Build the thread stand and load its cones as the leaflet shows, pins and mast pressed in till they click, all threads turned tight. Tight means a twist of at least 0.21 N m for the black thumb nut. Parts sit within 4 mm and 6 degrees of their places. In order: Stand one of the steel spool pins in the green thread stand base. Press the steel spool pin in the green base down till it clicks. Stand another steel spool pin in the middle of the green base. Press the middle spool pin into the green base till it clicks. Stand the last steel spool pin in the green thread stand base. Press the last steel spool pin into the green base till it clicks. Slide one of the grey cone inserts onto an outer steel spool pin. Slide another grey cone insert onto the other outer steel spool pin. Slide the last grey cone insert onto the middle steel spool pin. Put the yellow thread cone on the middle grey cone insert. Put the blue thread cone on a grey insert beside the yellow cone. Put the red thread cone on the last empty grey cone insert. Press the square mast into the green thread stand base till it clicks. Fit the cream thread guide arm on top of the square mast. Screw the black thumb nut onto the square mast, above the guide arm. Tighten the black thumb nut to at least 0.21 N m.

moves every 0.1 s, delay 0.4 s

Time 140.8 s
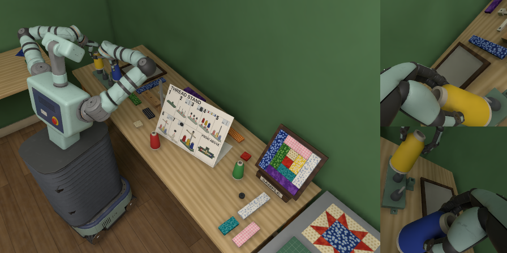C547 R390758608500600500504500600039t513513605i520564606m505564605e448710539 L355765648500600499421499439039t514486605i521435606m506435605e261726636

L499514508t500483497i498508498
L500508501501499500500
hold
L500498498501500500500
L500498499
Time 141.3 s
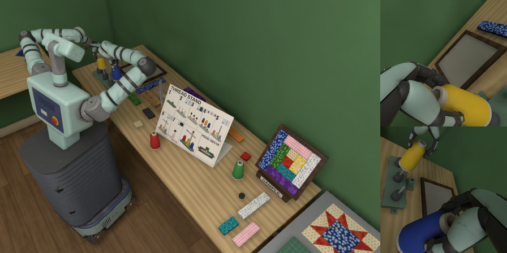C547 R390758609500600500504500600039t513513605i520564606m505564605e448710539 L353776662500600499421500439039t514486605i520435605m506435605e261730636

L500499499
L500506498501500502500
L500514498503500503500
L500521498503500503500
L500526498
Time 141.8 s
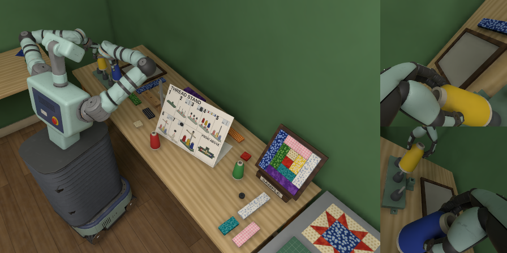C547 R390758608500600500504500600039t513513605i520564606m505564605e448710539 L353777663500600500421500438039t514486605i520435605m506435605e261730636

L500527498
L500524498
L499519498
Rt500517497i500491498m499492498 L499514499
L500511498t499483497
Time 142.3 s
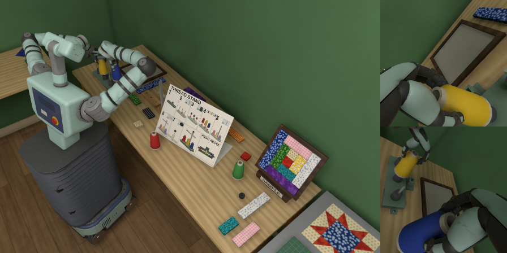C547 R390758608500600500504500600039t513513605i520564606m505564605e448710539 L353790663496600503421499438039t514486605i520435605m506435605e262735638

L501510498
L501506499
hold
hold
R494502508 Lt500490499i500505500m500505499
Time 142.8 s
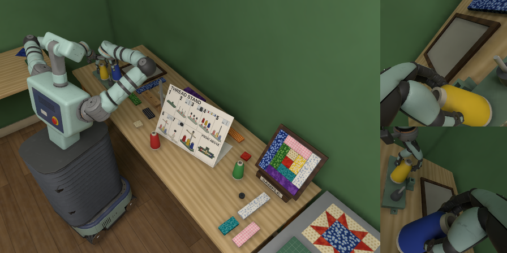C547 R390758608500600500504500600039t512513604i521564605m505564605e448710539 L353799662496600503421499438039t513486605i520435605m506435605e263739639

R488506518 L500498499t500498500i500501500m500501500
R482510527 L499495499t500501500i500499500m500499500
R477512533 L499490499t500501500i500498500m500498500
R475513536 L500478499t500502500i500498500m500498500
R475513536t503517497 L498467500500499500500t500502500i500497500m500498500
